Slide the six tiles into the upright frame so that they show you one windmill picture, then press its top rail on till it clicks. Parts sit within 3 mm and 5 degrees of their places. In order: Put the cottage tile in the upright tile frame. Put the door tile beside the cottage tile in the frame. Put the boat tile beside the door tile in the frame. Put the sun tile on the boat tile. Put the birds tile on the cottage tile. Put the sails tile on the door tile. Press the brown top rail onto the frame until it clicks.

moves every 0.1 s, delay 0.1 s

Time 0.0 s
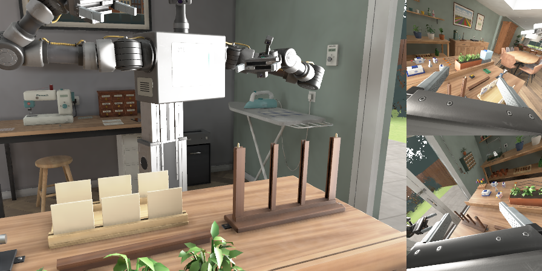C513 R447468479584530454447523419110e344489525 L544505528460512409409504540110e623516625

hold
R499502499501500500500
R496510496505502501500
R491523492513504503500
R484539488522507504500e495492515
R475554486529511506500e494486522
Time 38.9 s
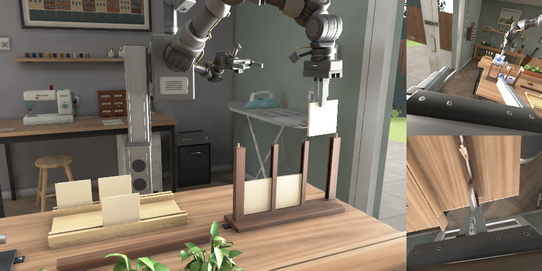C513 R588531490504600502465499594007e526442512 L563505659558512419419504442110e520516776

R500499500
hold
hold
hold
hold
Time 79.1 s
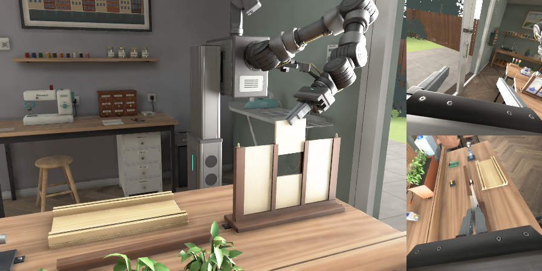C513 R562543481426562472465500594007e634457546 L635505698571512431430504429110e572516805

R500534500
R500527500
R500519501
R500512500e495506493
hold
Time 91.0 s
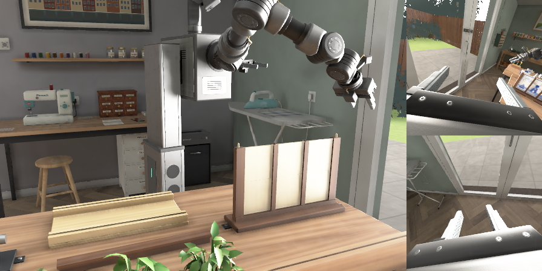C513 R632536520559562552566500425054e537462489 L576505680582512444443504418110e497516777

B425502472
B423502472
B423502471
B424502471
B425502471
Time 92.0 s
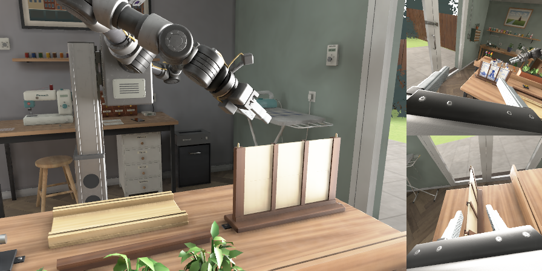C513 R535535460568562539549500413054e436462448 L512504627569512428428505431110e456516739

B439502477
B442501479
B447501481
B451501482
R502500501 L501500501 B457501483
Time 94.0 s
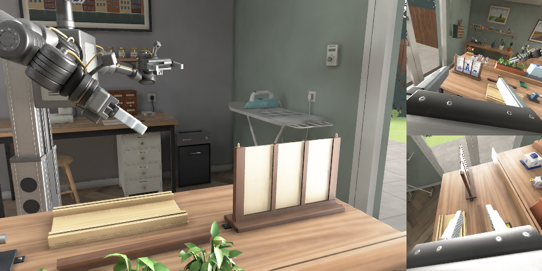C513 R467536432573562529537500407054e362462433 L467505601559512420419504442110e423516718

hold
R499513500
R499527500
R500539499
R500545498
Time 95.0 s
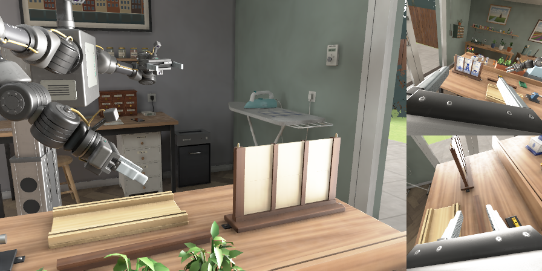C513 R466567432573562529537500407054e372476428 L467505601559512420419504442110e423516718

R499546499e523527495
R499546499500500500500e526529496
R499546499e536527498
R499546499e547527501
R499546499e552533504
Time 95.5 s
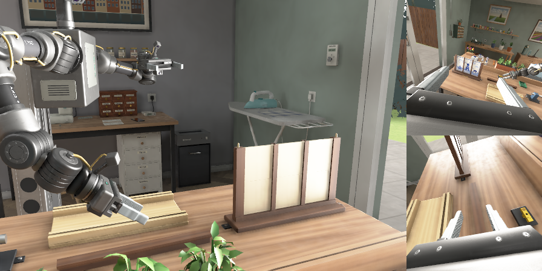C513 R466590431573561530537500407054e386490425 L467504601559512420419504442110e423516718

R499544500
R499538500
R500527500e520529508
R500517501e509518505
R499508500e502508502
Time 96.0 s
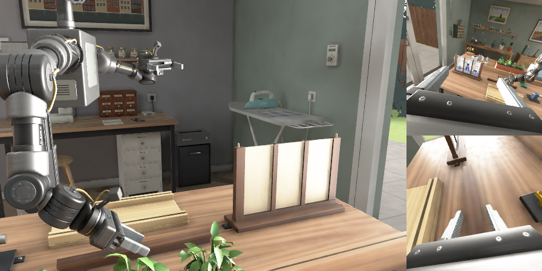C513 R466609431573562530537500407054e407507429 L467505601559512420419504442110e423516718

hold
hold
hold
R499500500500500500460
R499500500500500500460
R500500500500500500460
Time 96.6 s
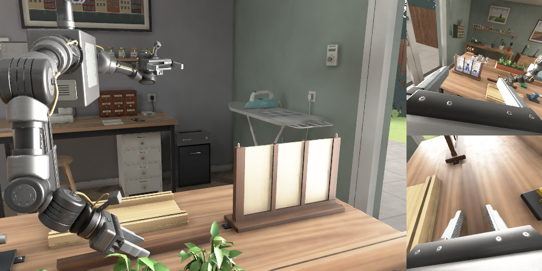C513 R465610431573562529537500407054e407509429 L467505601559512420419504442110e423516718

R500499500500500500460
R500499501500500500470
hold
R500497500
R500486500
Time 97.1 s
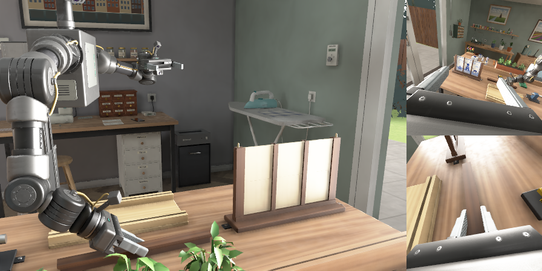C513 R465610431573562529537500407030e407509429 L467505601559512420419504442110e423516718

R500472500
R500456500
R501446501e465452492 Le500500499
R505441504e465452496
R511442507e467456500
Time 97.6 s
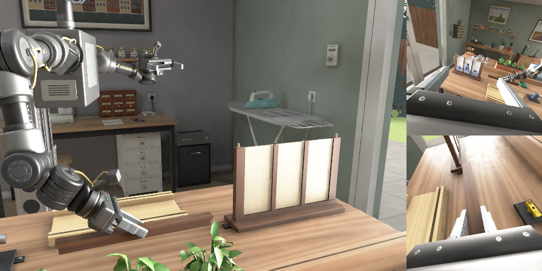C513 R466595431573562529537500407030e396493426 L467505601559512420419504442110e423516718

R518445510
R523447512
R528450514
R532452516
R533453517
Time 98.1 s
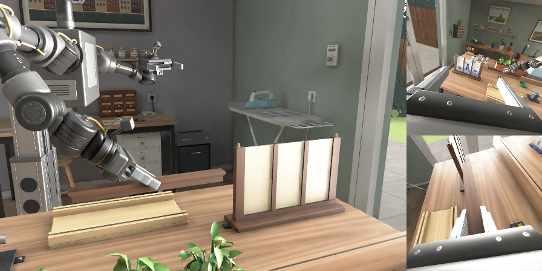C513 R475567436573562529537500407030e384475427 L467505601559512420419504442110e423516718

R534454518500500499500
R536457519
R540461520
R544469522
R548477524500501499500
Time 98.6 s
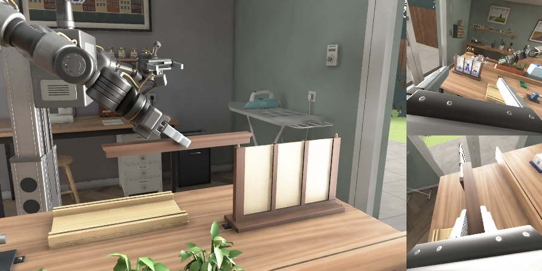C513 R493545445573562529537500407030e386472427 L467505601559512420419504441110e423516718

R552486526
R553493527
R553497527
R552498527
R552499527500501500500e557547520
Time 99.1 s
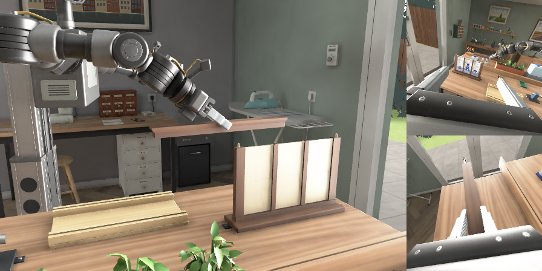C513 R519539458574561529536500407030e406490428 L467505601559512420419504441110e423516718

R552499528e558535526
R552498528
R551499528
R552500528
R551503526
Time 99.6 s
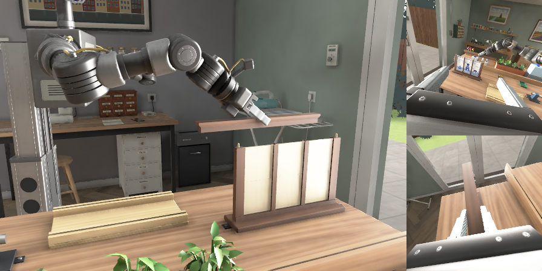C513 R546539472573562529536500407030e436508441 L467505601559512420419504441110e423516718

R546509523
R538515519
R523516511
R509514503
R500509498
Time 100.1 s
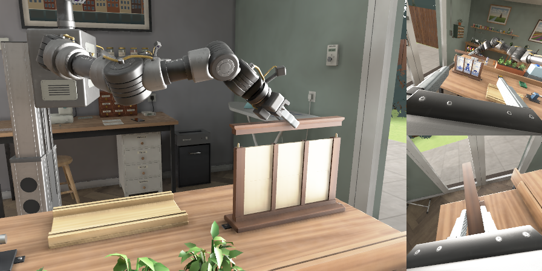C513 R567544484573562528536500407030e455510459 L468505601559512420419504441110e423516718

hold
R499500499
hold
R500500500
hold
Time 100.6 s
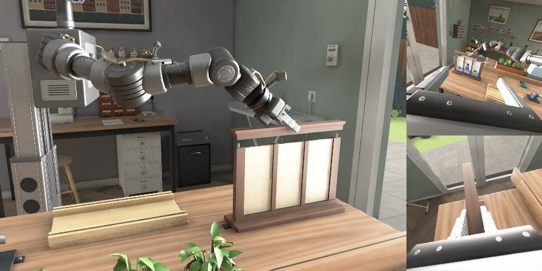C513 R567546483574561528536500407030e455511459 L467505601559512420419504442110e423516718

hold
hold
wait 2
R499498500
hold
hold
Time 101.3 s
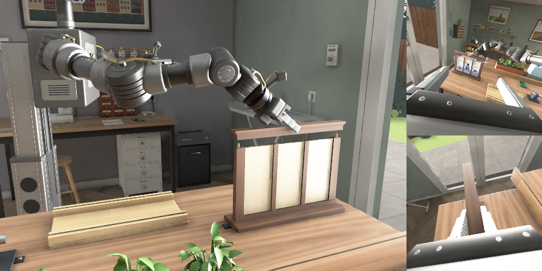C513 R567546483574562528536500407030e455511459 L467505601559512420419504442110e423516718

hold
hold
R500503500
R499506500
R499509500
R499509500
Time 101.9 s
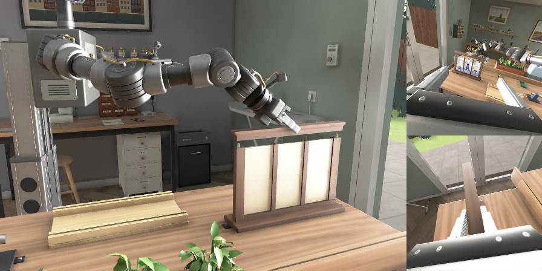C513 R567547483574561528536500407030e455512459 L467505601559512420419504442110e423516718

R500509500
R500508501
R499506500
hold
hold
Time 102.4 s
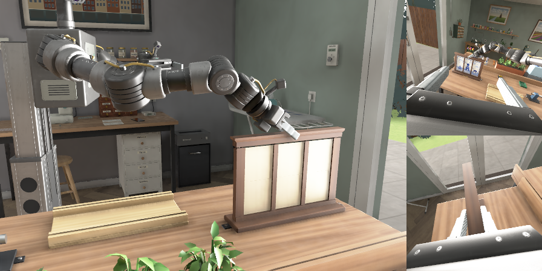C513 R567552483574561528535500406030e454514459 L467505601559512420419504442110e423516718

hold
R500502501
R501506501
R502508501
R502511501
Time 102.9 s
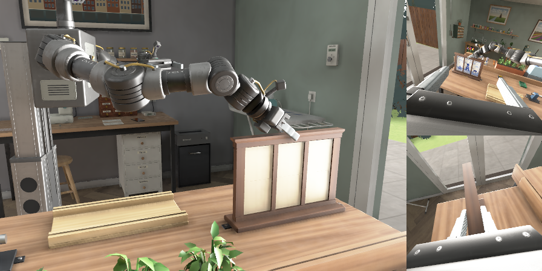C513 R567552483574561528536500407030e455514459 L467504601559512420419504442110e423516718

hold
hold
R501507500
R500503500
R499500500
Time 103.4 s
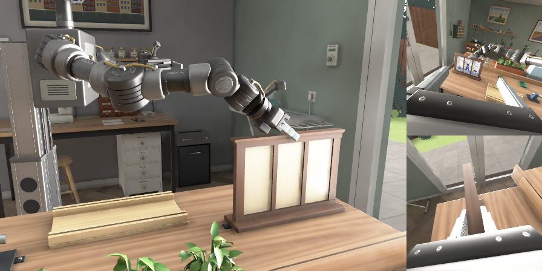C513 R567553483574561528535500406030e455514459 L467505601559512420419504442110e423516718

R499498500
R499497500
hold
hold
R499497500500500501540
R499497500500500501540
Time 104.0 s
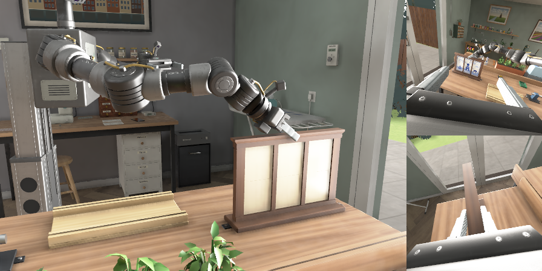C513 R567553483574561528535500407030e454514459 L468505601559512420419504442110e423516718

R499499501500500501540
R499501501500500501527
hold
hold
R500495500
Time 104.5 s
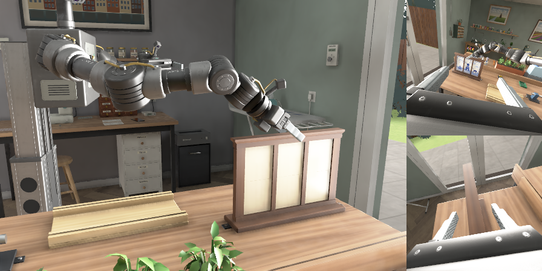C513 R567552483574562528535500406077e455514459 L467505601559512420419504442110e423516718

R499483500
R497470504
R492460509
R486459517
R480464524
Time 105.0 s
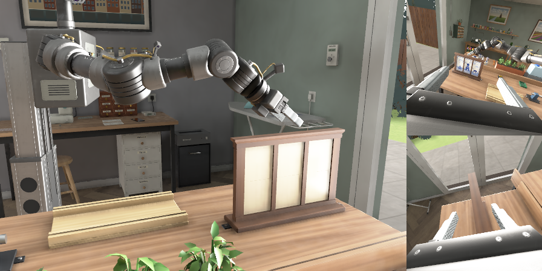C513 R565539485574562528535500406077e455509458 L467505601559512420419504442110e423516718

R479472525
R483481521
R490490514500500500500
R496496507
R499499501
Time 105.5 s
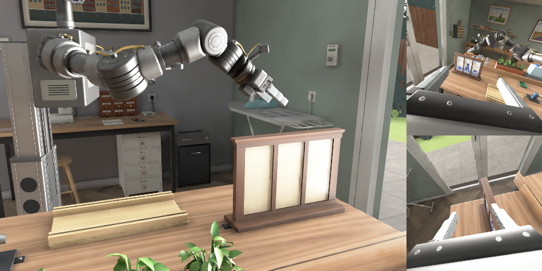C513 R557528495574561527535500406077e453506455 L467505601559512420419504442110e423516718

hold
hold
hold
hold
hold
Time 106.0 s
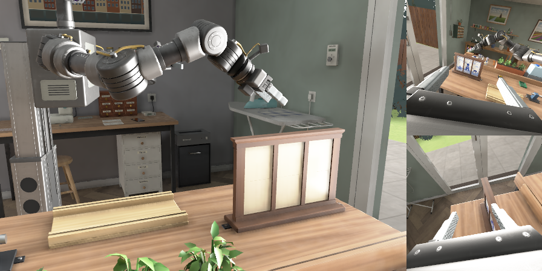C513 R557528495574562528535500406077e453506455 L467505601559512420419504442110e423516718

hold
hold
hold
hold
hold
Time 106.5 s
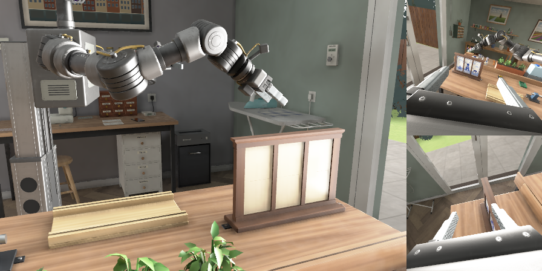C513 R557528495574562528535500406077e453506455 L467505601559512420419504442110e423516718

done
